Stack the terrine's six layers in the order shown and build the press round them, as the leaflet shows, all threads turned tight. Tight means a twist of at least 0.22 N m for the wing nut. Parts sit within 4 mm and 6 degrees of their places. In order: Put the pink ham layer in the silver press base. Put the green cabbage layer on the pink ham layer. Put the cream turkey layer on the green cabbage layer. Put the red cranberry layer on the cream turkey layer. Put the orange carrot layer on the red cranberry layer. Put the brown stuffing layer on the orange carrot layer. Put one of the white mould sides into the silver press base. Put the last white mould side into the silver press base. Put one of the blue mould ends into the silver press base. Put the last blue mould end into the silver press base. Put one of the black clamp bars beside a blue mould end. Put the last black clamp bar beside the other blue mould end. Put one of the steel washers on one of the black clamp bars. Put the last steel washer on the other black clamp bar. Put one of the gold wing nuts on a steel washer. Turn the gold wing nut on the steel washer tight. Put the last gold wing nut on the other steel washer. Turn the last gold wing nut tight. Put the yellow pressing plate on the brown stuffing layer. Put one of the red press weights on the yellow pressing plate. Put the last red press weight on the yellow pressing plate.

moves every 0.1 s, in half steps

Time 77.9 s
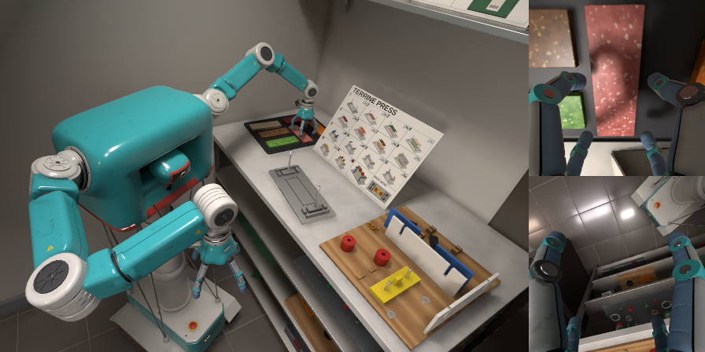C538 R480663363499600500557501582126t500427623i572500623m500572623r428500623e419629331 L558699595500600500534500594087t500550623i550500624m500450624r450500624e500605577

L498522501
L500520500
L498518501
L498514501
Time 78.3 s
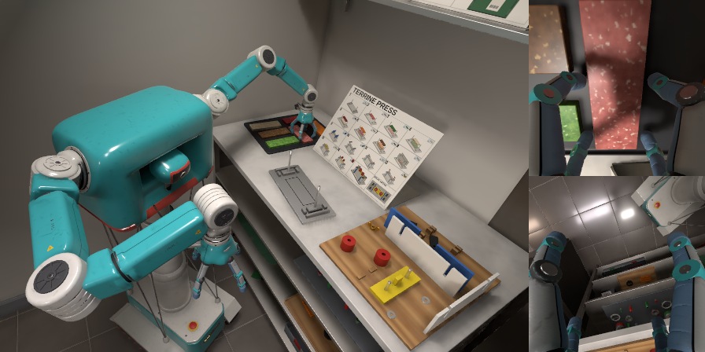C538 R480663363499600500557501582126t500427623i572500623m500572623r428500623e419629331 L558703595499600501534499594087t500550623i550500624m500450624r450500624e502608576

L498508501
Lt500497500i497500500m500503500r503500500
L497498499t500496500i496500500m500504500r504500500
Lt500497500i498500500m500502500r502500500
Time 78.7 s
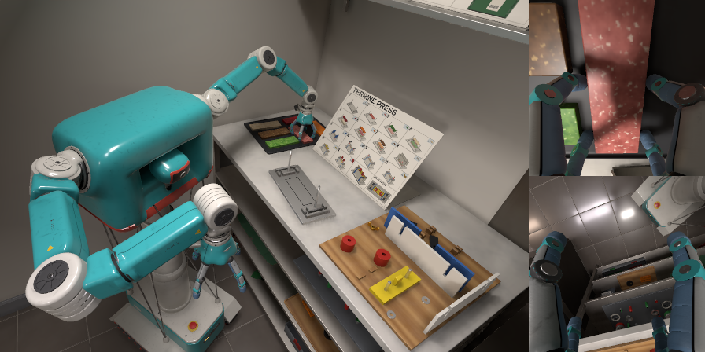C538 R480663363499600500557501582126t500427623i572500623m500572623r428500623e419629331 L558704595499600501534499594082t500548623i548500624m500453624r452500624e502608576

L497498499t500498500i496500500m500503500r504500500
Lt500495500i493500499m500507499r507500499
hold
L498496501t500494499i493500499m500507499r507500499
hold
Lt500496500
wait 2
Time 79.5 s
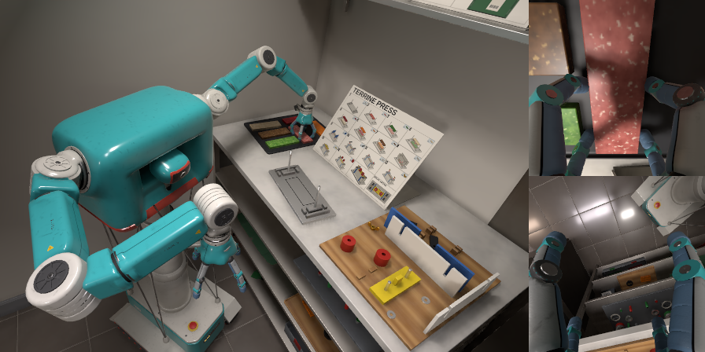C538 R480663363499600500557501582126t500427623i572500623m500572623r428500623e419629331 L558704595499600501534499594076t500545623i545500623m500455623r455500623e502608576

L498480501
L500460500498500501500
L498438496
L497424486
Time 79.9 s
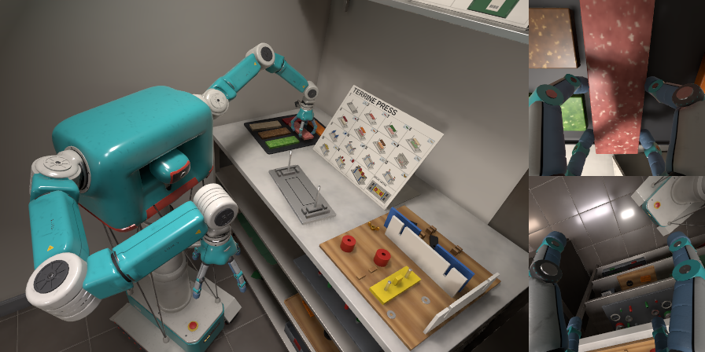C538 R480663363499600500557501582126t500427623i572500623m500572623r428500623e419629331 L558697594499600500534500594076t500545623i545500623m500455623r455500623e499605577

L494426449500502500500
L490436409
L487448386500502500500
L487458377500502500500
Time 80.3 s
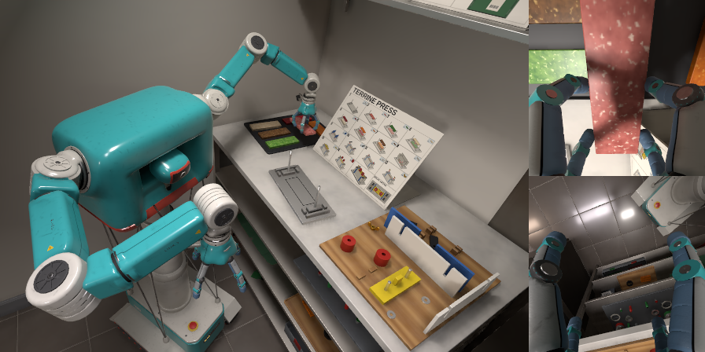C538 R480663363499600500557501582126t500427623i572500623m500572623r428500623e419629331 L557685581499600500535500594076t500545623i544500623m500455623r455500623e492597577

L488466374500504500500
L485466373e502502499
L485466373499502498500
L488466374
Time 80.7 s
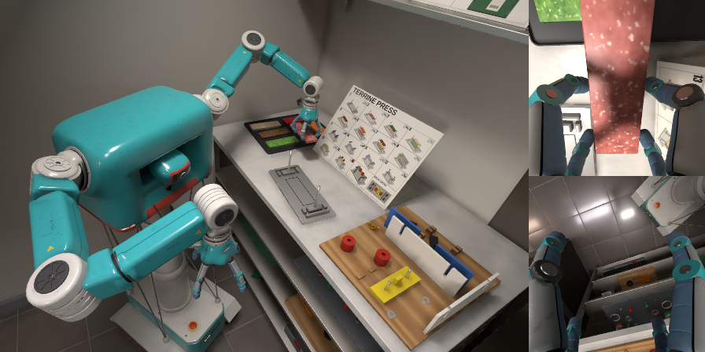C538 R480663363499600500557501582126t500427623i572500623m500572623r428500623e419630331 L554676550500600500538500593076t500545623i544500623m500455623r455500623e492596577

L488466374498502501500
L487466372
L487466372498502501500
L486466375
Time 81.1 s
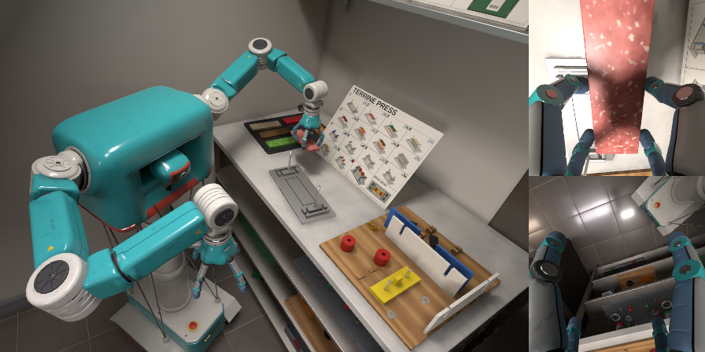C538 R480663363499600500557501582126t500427623i572500623m500572623r428500623e419630331 L551670522499600500539500592076t500545623i544500623m500455623r455500623e502602574

L486466375
L486472375497502499500e581544439
L487496377e579542426
L488528387500502500500
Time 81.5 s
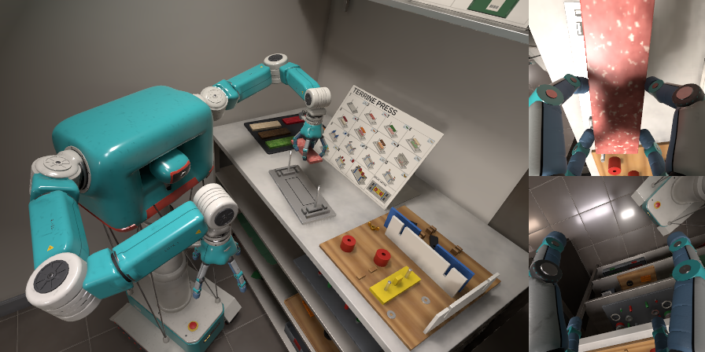C538 R480663362499600500557501582126t500427623i572500623m500572623r428500623e419629331 L549665495500600500541500591076t500545623i544500623m500455623r455500623e519612561

L491574426
L497606463
L497610490
L498594501
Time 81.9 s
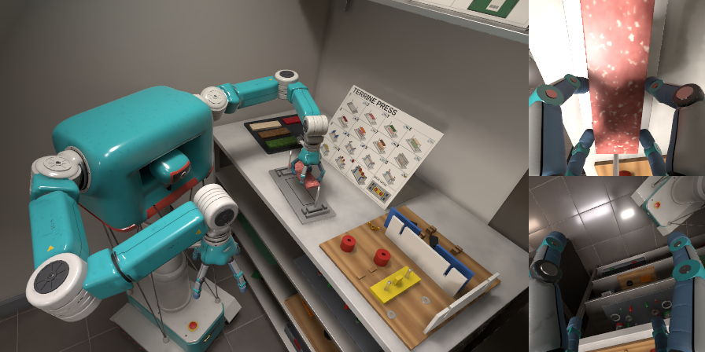C538 R480663363499600500557501582126t500427623i572500623m500572623r428500623e419630331 L548685484499600500541500591076t500545623i544500623m500455623r455500623e527623553

L499568503
L498546501
L498520501
hold
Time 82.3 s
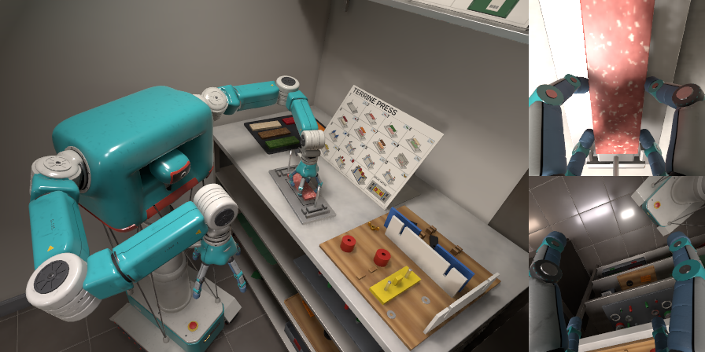C538 R480663362499600500557501582126t500427623i572500623m500572623r428500623e419630331 L548697484499600500541500591076t500545623i544500623m500455623r455500623e528629552

hold
L498496501
hold
L496502502
L495514503
L495522503501500502500
